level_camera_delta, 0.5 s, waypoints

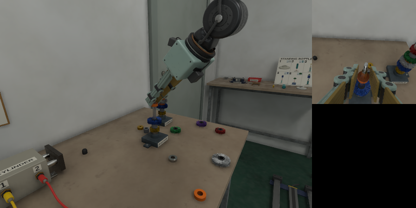R -7 167 599, -51 71 49, 69 0 72, 28. Camera 351, -1 30 95, 100 2 0

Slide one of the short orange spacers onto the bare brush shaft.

R499555500500500500472
